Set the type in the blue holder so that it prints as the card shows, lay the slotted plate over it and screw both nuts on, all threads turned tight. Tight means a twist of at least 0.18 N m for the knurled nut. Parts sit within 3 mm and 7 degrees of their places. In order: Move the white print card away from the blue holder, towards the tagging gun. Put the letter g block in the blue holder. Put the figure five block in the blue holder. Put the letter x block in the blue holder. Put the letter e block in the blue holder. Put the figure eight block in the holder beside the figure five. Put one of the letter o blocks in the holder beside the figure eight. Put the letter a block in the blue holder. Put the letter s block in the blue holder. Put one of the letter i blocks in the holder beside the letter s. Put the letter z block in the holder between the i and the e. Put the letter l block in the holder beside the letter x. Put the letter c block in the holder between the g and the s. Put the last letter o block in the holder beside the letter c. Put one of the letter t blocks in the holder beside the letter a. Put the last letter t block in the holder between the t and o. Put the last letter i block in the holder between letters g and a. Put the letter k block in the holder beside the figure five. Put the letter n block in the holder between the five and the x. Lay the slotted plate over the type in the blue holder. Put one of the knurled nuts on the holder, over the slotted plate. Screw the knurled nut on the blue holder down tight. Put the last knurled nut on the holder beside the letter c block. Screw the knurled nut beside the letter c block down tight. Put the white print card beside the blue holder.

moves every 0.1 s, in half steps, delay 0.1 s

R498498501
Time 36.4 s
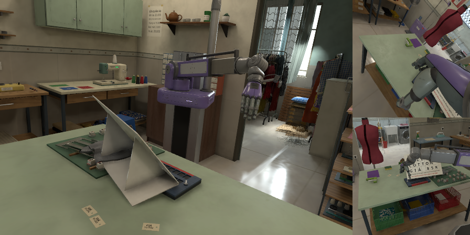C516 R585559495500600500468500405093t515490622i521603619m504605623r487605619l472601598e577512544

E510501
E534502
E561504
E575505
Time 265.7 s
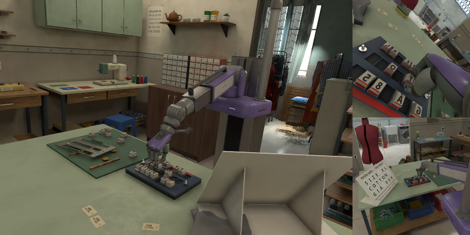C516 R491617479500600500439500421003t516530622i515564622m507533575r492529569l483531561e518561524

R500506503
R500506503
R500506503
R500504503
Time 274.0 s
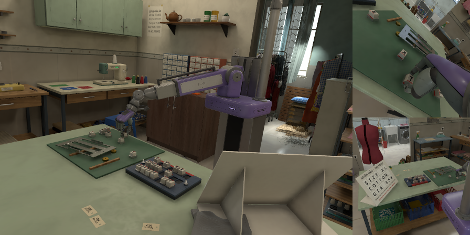C516 R436621576500600500436500423006t515529621i515565623m506535585r491531577l482532569e474564605

Rt500506499i501494499m501498496r500499496l501499496
R501490501m501499496r500499496l501500497
R501474501m500499496r500499496l501500498
R501456501m500500497r500499496l500500498
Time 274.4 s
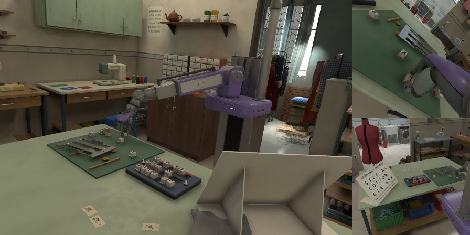C516 R436620576500600500436500423004t515530622i516564623m507533580r491530573l483531563e474564605

R500442500m500500497
R500448500
R501470501m500500498r500500497
hold
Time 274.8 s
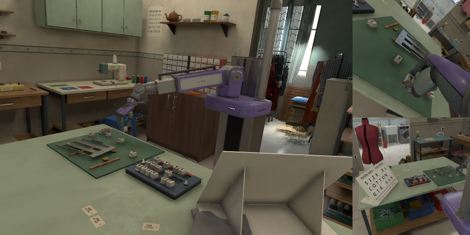C516 R436610576500600500436500423004t515530622i516564623m507533576r492529570l483531561e475555605

hold
hold
R508484489
R518470470
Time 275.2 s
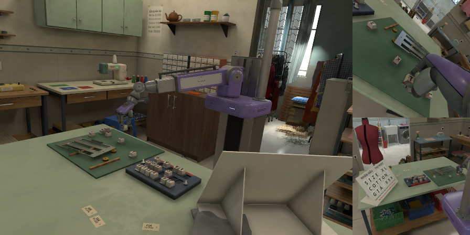C516 R436609576500600500436500423004t515530622i516564623m507533575r492529569l483531561e475554606

R536470443
R550480420
R559490402
R565496393
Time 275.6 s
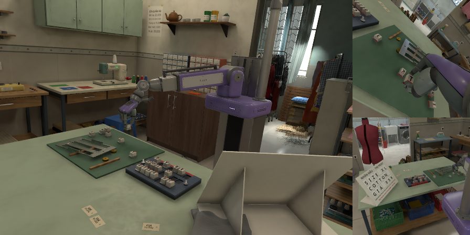C516 R444604563500600500436500423004t515530622i516564623m507533575r492529569l483531561e481550597

R569500389
R569500389499500499500
R568498387t501506498
R565498390
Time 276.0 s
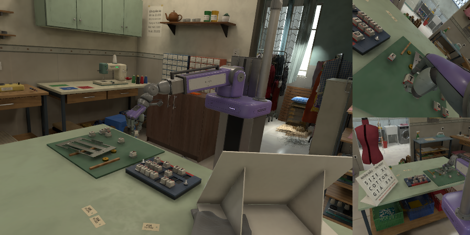C516 R458604539500600501436500423004t515530622i516564623m507533575r492529569l483531561e493550578

R568498390
R569498389
R569498389
R568498390
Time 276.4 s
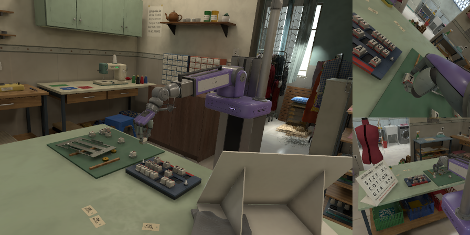C516 R472604516500600501436500423004t515530622i516565623m507533575r492529569l483531561e504550559

R568498390
R568498390
R566500392
R564504394
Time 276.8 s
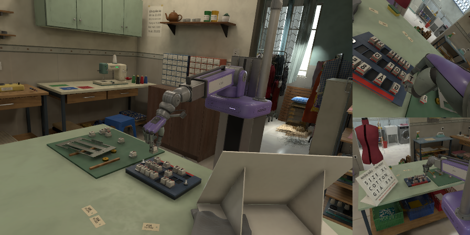C516 R486604493500600501436500423004t515530622i516565623m507533575r492529569l483531561e514550539

R555522409
R543540433
R525548463
R508542489
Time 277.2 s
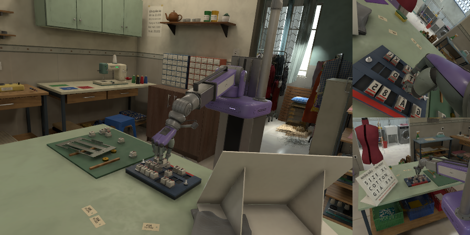C516 R497611475500600501436500423004t515530622i516565623m507533575r492529569l483531561e523554521

R500524503
R499508504
hold
hold
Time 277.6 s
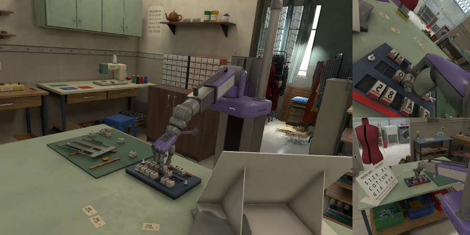C516 R497615474500600500436500423004t515530622i516565623m507533575r492529569l483531561e524560520

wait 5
R499496504
hold
hold
hold
R500502503500502500500
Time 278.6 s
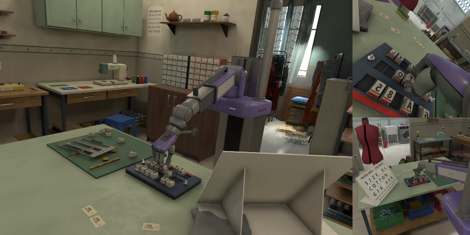C516 R497615475500600500436500423004t515530622i516565623m507533575r492529569l483531561e524560520

R500508503
R500510503500502500500
R499508501
R499506501
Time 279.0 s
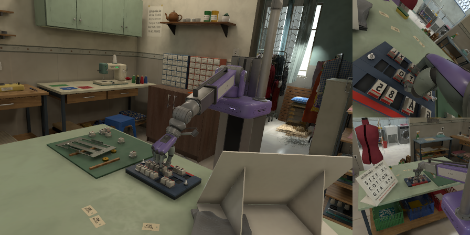C516 R497617475500600500435500424004t515530622i516565623m507533575r492529569l483531561e524561520

R500506503
R500506503
R500504503
hold
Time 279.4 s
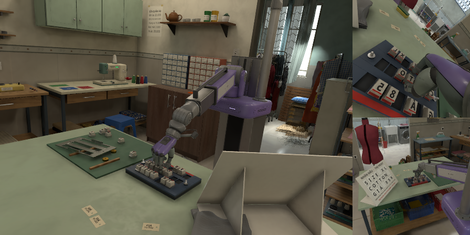C516 R497619475500600500435500424004t515530622i516565623m507533575r492529569l483531561e524563520

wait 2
Rt500503499i500497499r500500499
Rt499500500i500501500r500500499
Rt500499500r499500500
Rr499500500
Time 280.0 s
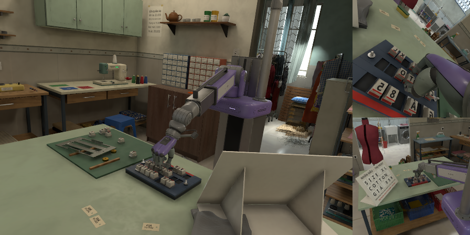C516 R497619475500600500435500424004t515530622i515565622m507533575r492529569l483531561e524563520

Rt500499500i500501500r500500499
Rt500498500r500500499
Rt500497500i500504500
Ri500503500
Rt500498500m500500501r500500501l500500501
Rt500498500m500501503r500501503l500501505
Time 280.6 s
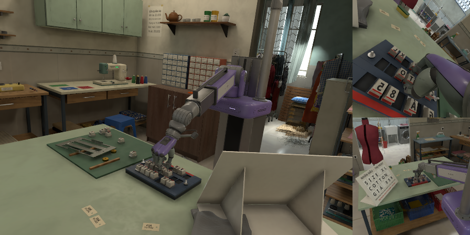C516 R497619475500600500435500424010t515526622i516569623m507533575r491529569l483531561e524563520

R500496503i499501500m500502505l500501506
Rm500503505r500501503
R499492501m500501503r500501503l500501504
R499486501m499501503r500501503
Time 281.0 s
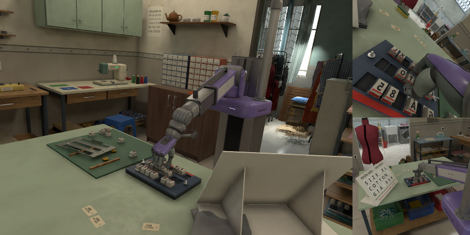C516 R497619475500600500435500424013t515525622i515570623m507536581r492530574l482531566e524563520

R500476503r500501503
R500466503m500501503l500501502
R497456506500502500500l500501502
R493450513500504500500m500500502r500500501
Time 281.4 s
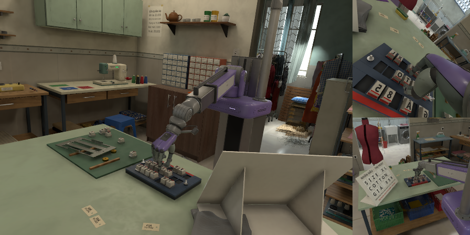C516 R497614475500600500435500424013t515525622i515570623m506536584r492531577l482532569e524559520

R478450531500510500500m500500502
R457452559500518500500l500500501
R439464583500526500500m500500502
R428482600500532500500
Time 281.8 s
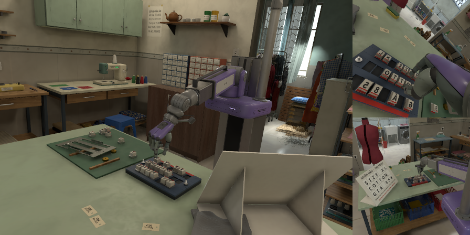C516 R490604483500600500428500431013t515525622i515570623m507536586r492531578l482533570e522551525

R422494606500534500500
R419498609500534500500
R419498609501534501500
R419500609501536501500
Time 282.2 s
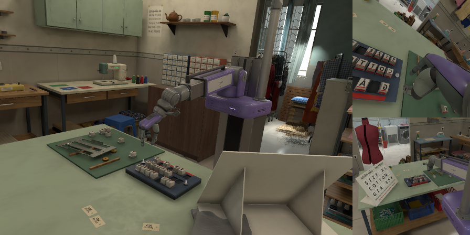C516 R475603504501600499414500449013t515525622i515570623m507536587r492531578l482532570e513549539

R421500607501536501500
R419500609501536501500
R421498607501536501500
R421498607501536501500
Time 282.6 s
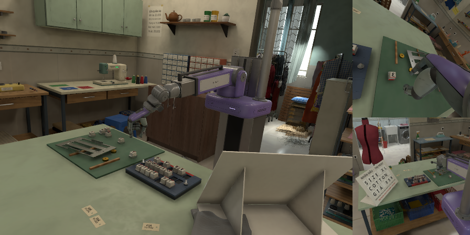C516 R458603526501600499404500473013t515525622i515570623m507536587r492531578l482532570e503549553

R419500609501536501500
R419500609501536501500
R419500609501536501500
R419498609501536501500
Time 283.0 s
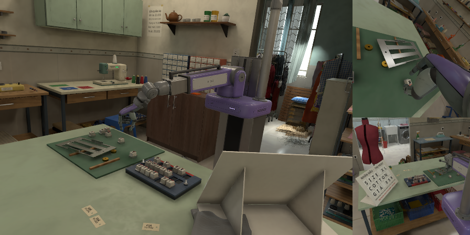C516 R442603549500600499400500498013t515525622i515570623m507536587r492531578l482532570e491549566

R419498606501536501500
R419498606501534501500
R419500609501536501500
R419500609501536501500
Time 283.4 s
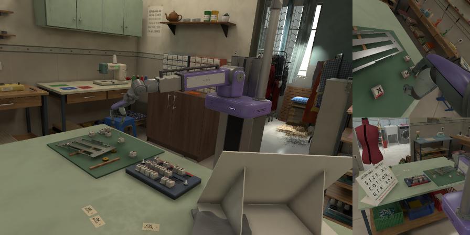C516 R425602571500600499403501523013t515525622i515570623m507536587r492531578l482532570e477549577

R425508600503534500500
R433522589503528500500
R453534566501520501500
R474540539501512501500
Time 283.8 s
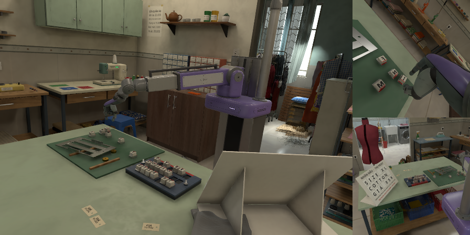C516 R410605590501600500410501544013t515525622i515570623m507536587r492531578l482532570e462551588

R490532516501506501500
R497516503
R500502500
hold
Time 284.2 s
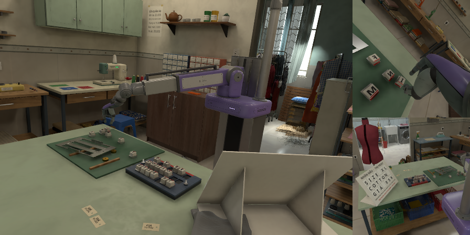C516 R408611593500600500412500547013t515525622i515570623m507536587r492531578l482532570e458556591

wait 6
R503500500
hold
hold
hold
R497514494
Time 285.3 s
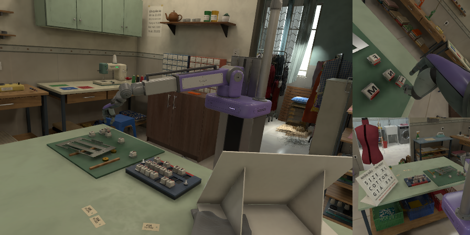C516 R408611593500600500412500547013t515525622i515570623m507536587r492531578l482532570e458556591

R493528490
R494536494
R499536499
R501528501
